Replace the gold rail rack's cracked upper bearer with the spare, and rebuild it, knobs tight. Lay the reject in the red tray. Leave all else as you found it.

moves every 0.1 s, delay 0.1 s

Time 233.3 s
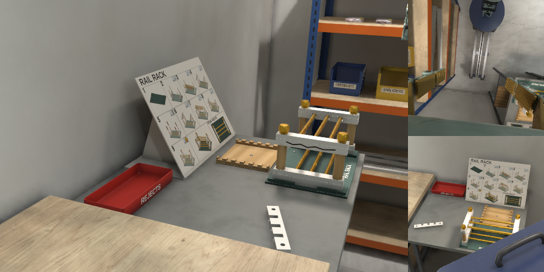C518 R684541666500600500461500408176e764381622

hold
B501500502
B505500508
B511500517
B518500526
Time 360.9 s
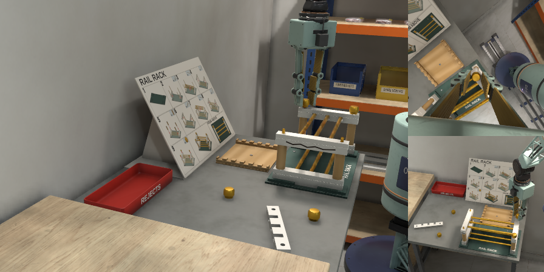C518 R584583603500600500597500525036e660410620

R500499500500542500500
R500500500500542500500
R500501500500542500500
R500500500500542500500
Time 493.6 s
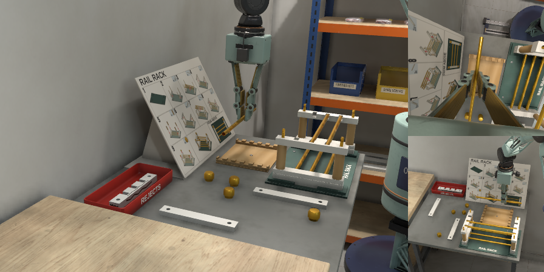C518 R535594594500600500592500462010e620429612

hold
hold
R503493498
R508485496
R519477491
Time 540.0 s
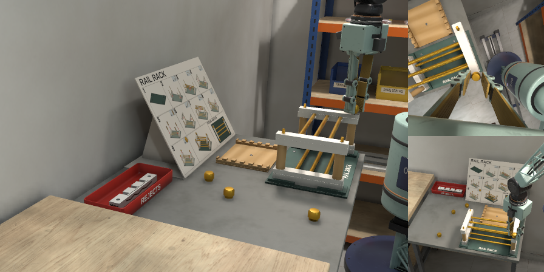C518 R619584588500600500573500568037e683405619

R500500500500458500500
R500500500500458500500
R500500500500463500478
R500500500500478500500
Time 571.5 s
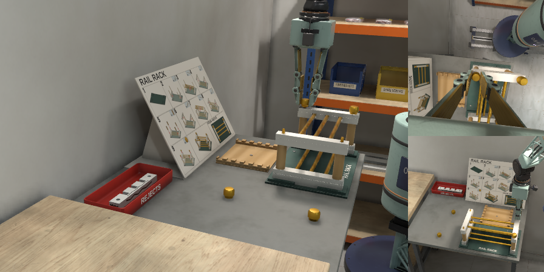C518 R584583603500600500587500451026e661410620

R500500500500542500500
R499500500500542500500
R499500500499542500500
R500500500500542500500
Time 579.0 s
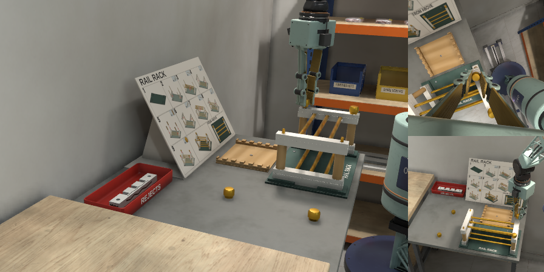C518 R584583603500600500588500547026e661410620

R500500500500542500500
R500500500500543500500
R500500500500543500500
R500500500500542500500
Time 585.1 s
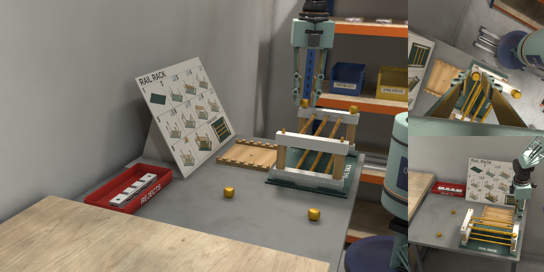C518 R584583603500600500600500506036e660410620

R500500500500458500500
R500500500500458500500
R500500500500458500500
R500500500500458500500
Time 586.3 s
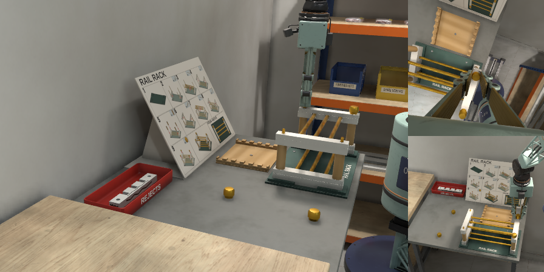C518 R584583603500600501522499598026e660410620

hold
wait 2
R500500500500517500500
R500500500500535500500
R500500500500542500500
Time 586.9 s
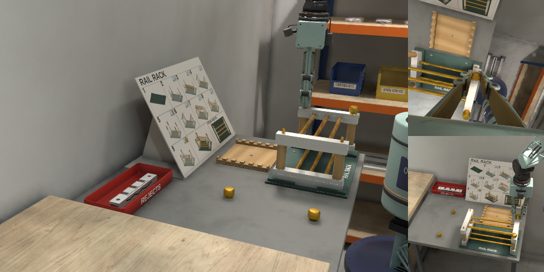C518 R584583603500600500537500593026e660410620

R500500500500542501500
R500500500500542501500
R500500500500542500500
R499500500500542500500
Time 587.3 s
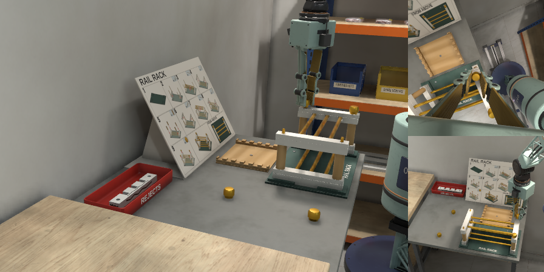C518 R584583603500600500588500547026e660410620

R500500500500542500500
R500500500500542501500
R500500500500542500500
R500500500500542500500
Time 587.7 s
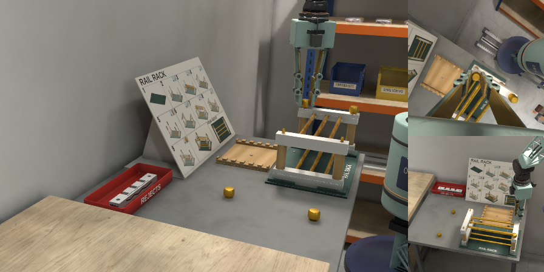C518 R584583603500600500600500495026e660410620

R500500500500542500500
R500500500500542501500
R500500500500543500500
R500500500500543500500
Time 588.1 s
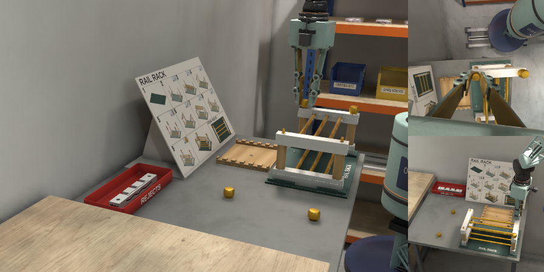C518 R584583603500600500573500432026e660410620

R500500500501542500500
R500500500501542500500
R500500500500542500500
R500500500500542501500
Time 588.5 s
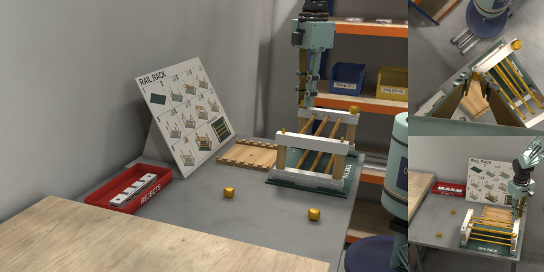C518 R584584603500600500520500402026e660410620

R500500500500542500500
R500500500501542500500
R500500500500542500500
R500500500500542500500
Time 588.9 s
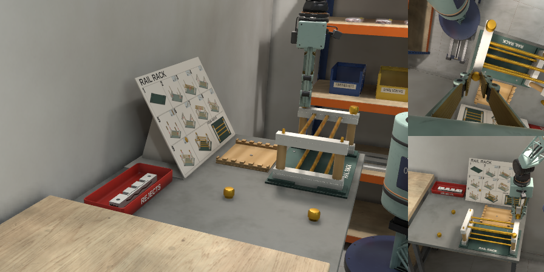C518 R584584603500600500459500409026e660410620

R500500500500542500500
R500500500500542500500
R500500500500542500500
R500500500500543500500
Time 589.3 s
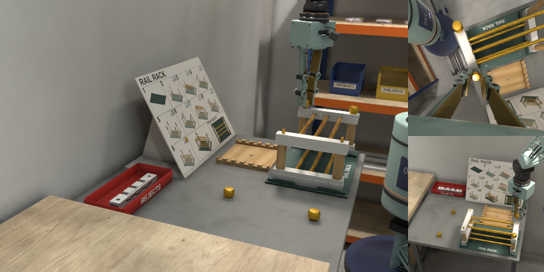C518 R584584603500600500414500449026e660410620

R500500500500543500500
R500500500500542500500
R500500500500542500500
R500500500500542500500
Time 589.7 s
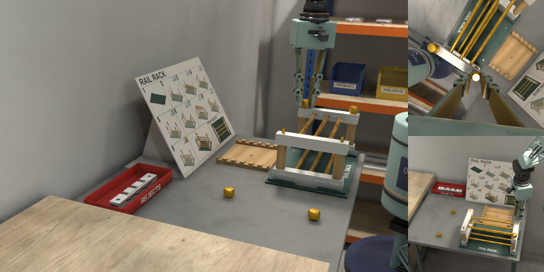C518 R584584603500600500400500509026e660410620

R500500500500542500500
R500500500500542500500
R500500500500537500510
R500500500500523500500
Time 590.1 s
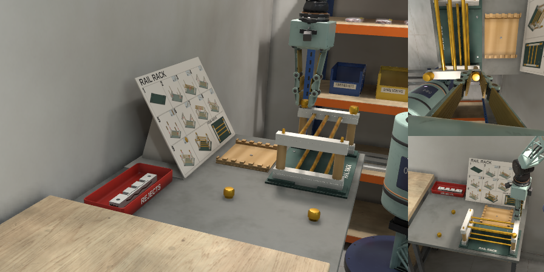C518 R584584603500600501422499563026e660410620

hold
hold
hold
hold
R500500500500483500500
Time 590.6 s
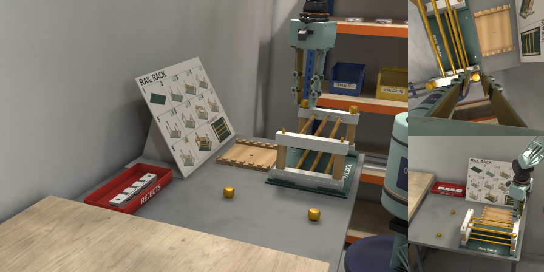C518 R584584603500600501427500569036e660410620

R500500500500466500500
R500500500500458500500
R500500500500457500500
R500500500500458500500
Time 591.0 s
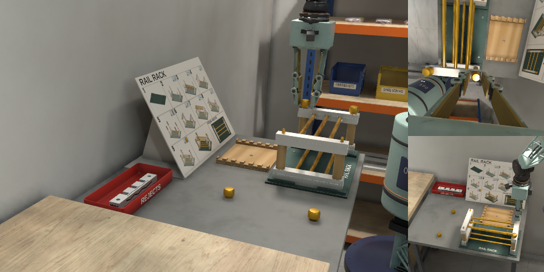C518 R584584603500600501407499535036e660410620

R500500500500458499500
R500500500500458499500
R499500500500458500500
R500500500500458500500
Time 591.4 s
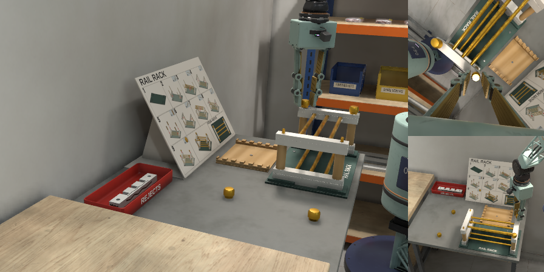C518 R584584603500600500403500474036e660410620

R500500500500458500500
R500500500500458500500
R500500500500458500500
R500500500500458500500
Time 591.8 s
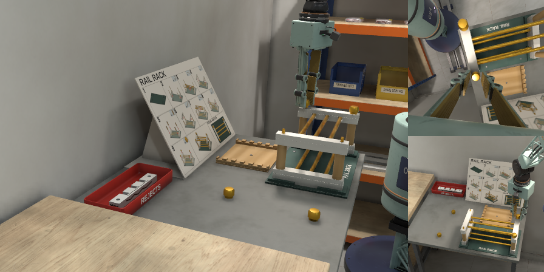C518 R584584603500600500436500423036e660410620

R500500500500458500500
R500500500500458500500
R500500500500458500500
R500500500500458499500
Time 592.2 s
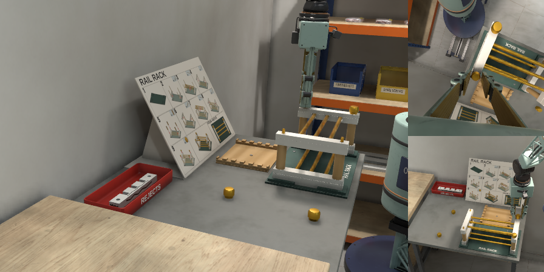C518 R584584603500600500501500400036e660410620

R500500500500458500500
R500501500500457500500
R501500500500458500500
R500500500500458500500
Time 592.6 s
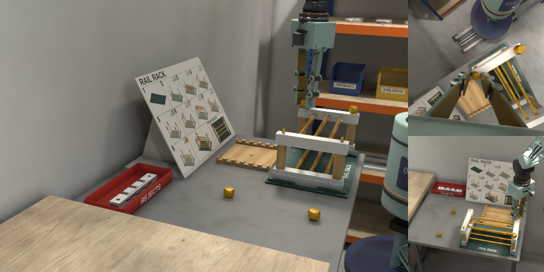C518 R584584603500600500559500419036e660410620

R500500500500458500500
R500500500500458500500
R500500500500458500500
R500500500500458500500
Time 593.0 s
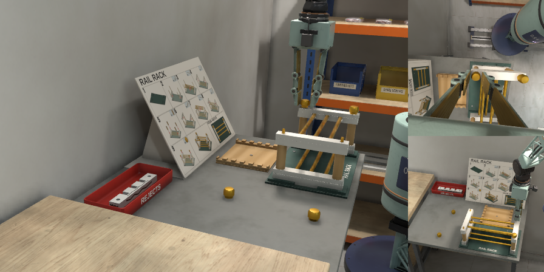C518 R584584603500600500595500468036e660410620

R500500500500458500500
R500500500500458500500
R500500500500458500500
R500500500500458500500
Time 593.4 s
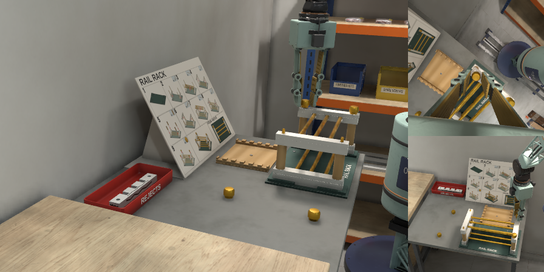C518 R584584603500600500596500529036e660410620

R500500500500458500500
R500500500500458500500
R500500500500458500500
R500500500500458500500
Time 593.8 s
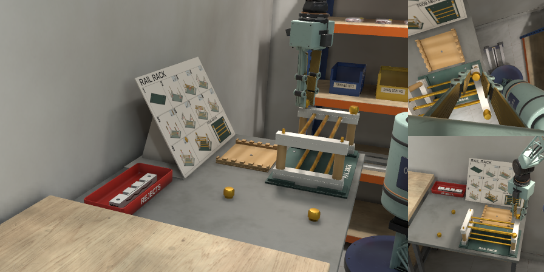C518 R584584603500600500561500579036e660410620

R500500500500463500479
R500500500500478500500
R500500500500492500500
hold
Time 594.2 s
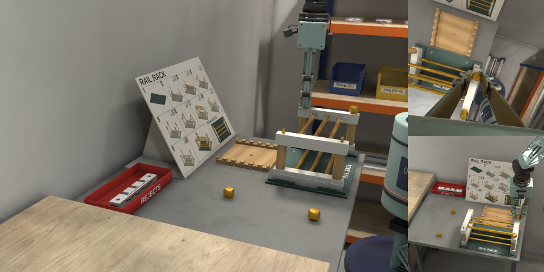C518 R584584603500600500523500597027e660410620

hold
hold
hold
R500500500500517500500
R500500500500534500500
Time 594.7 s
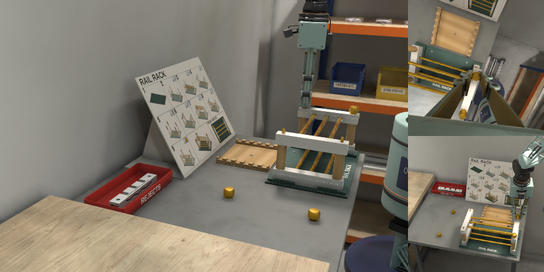C518 R584584603500600500524500597026e660410620

R500500500500542500500
R500500500500542500500
R500500500500542500500
R500500500500542500500
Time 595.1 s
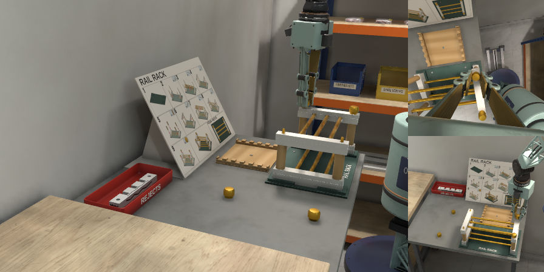C518 R584584603500600500570500572026e660410620

R500500500500542500500
R500500500500542500500
R500500500500542500500
R500500500500542500500
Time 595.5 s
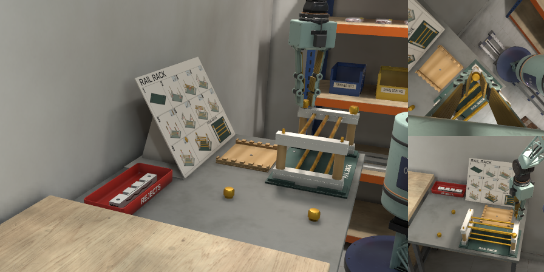C518 R584584603500600500599500510026e660410620

R500500500500542500500
R500500500500543500500
R500500500500542500500
R500500500500542500500
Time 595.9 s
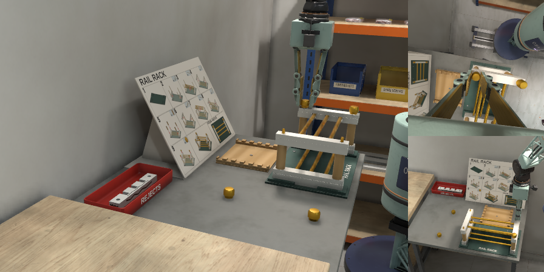C518 R584584603500600500587500450026e660410620

R500500500500542500500
R500500500500542500500
R500500500500542500500
R500500500500542500500
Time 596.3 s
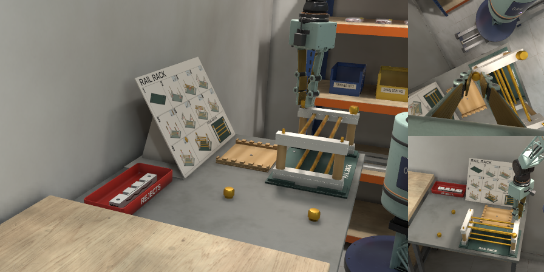C518 R584584603500600500542500409026e660410620

R500500500500542500500
R500500500500542500500
R500500500500542500500
R500500500500542500500
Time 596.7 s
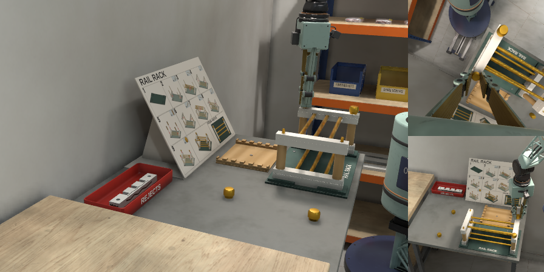C518 R584584603500600500481500402026e660410620

R500500500500542500500
R500500500500542500500
R500500500500542500500
R500500500500543500500
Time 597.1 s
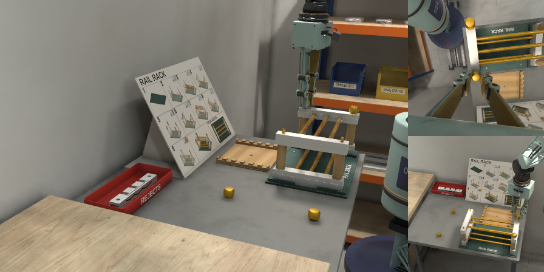C518 R584584603500600500428500431026e660410620

R500500500500542500500
R500500500500542500500
R500500500500542500500
R500500500500542500500
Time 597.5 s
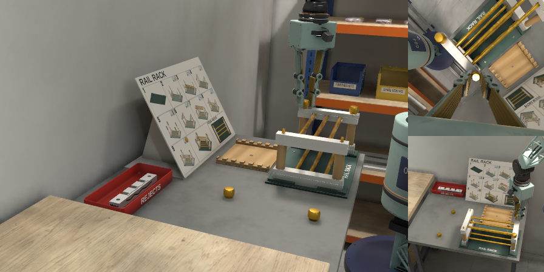C518 R584584603500600500401500486026e660410620

R500500500500542500500
R500500500500542500500
R500500500500542500500
R500500500500538500510
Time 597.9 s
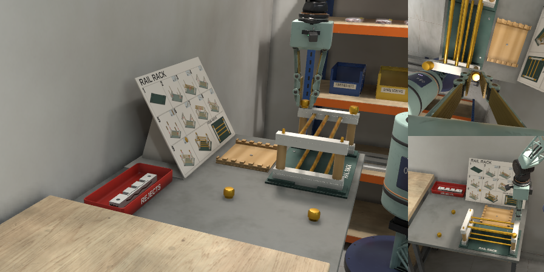C518 R584584603500600500408500538026e660410620

R500500500500523500500
hold
R500500500500501500500
hold
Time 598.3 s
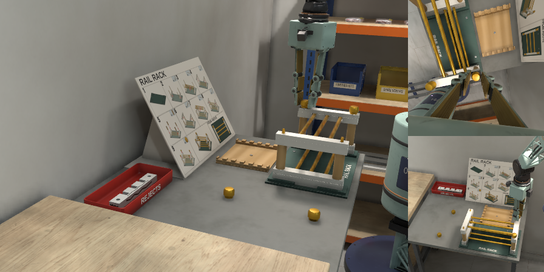C518 R584584603500600500428500569036e660410620

hold
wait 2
R500500500500483500500
R500500500500465500500
R500500500500457500500
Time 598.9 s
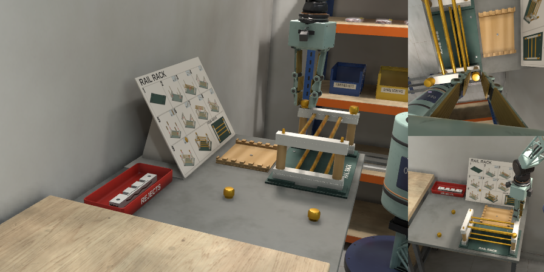C518 R584584603500600500413500550036e660410620

R500500500500457500500
R500500500500458500500
R500500500500458500500
R500500500500458500500
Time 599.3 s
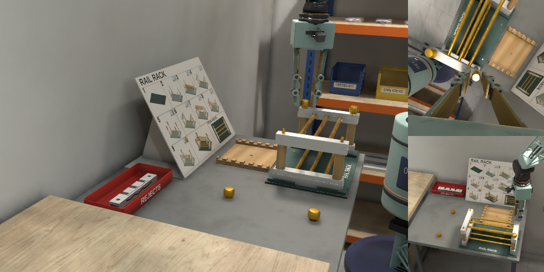C518 R584584603500600500401500489036e660410620

R500500500500458500500
R500500500500458500500
R500500500500458500500
R500500500500458500500
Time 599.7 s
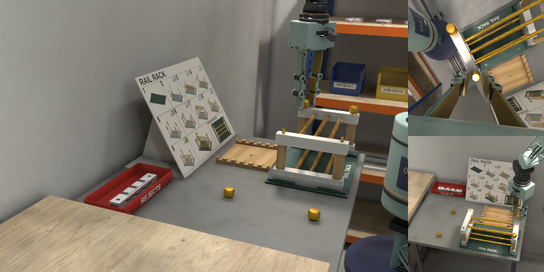C518 R584584603500600500425500434036e660410620

R500500500500458500500
R500500500500458500500
R500500500500458500500
R500500500500458500500
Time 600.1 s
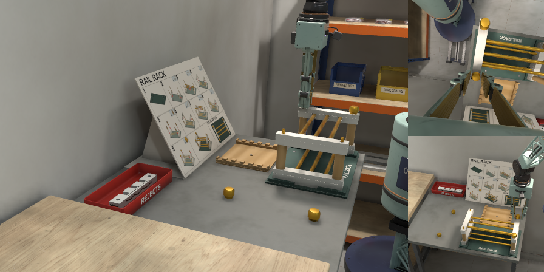C518 R584584603500600500478500403036e660410620

R500500500500458500500
R500500500500458500500
R500500500500458500500
R500500500500458500500
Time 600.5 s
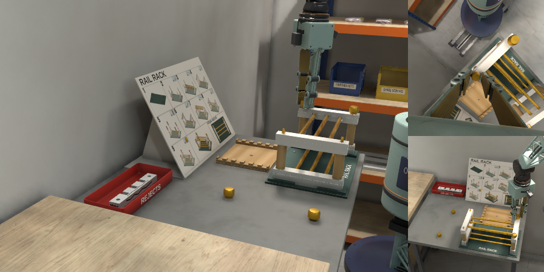C518 R584584603500600500531500405036e660410620

R500500500500458500500
R500500500501458500500
R500500500501458500500
R500500500500458500500
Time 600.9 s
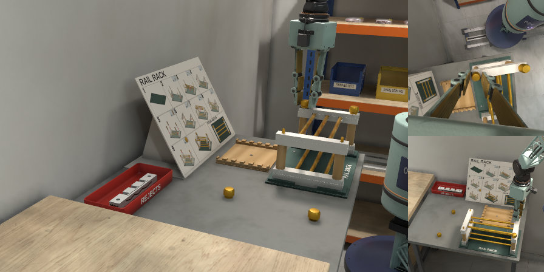C518 R584584603500600500581500441036e660410620

R499500500500458500500
R500500500500458500500
R500500500500458500500
R500500501500458500500
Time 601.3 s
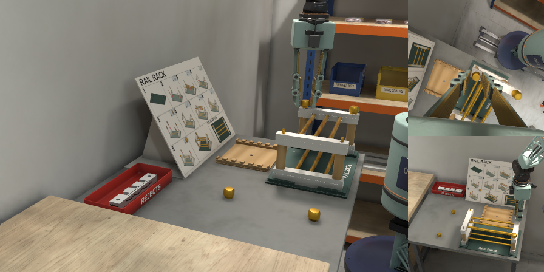C518 R584584603500600500600500506036e660410620

R500500500500458500500
R500500500500458500500
R500500500500458500500
R500500500500458500500
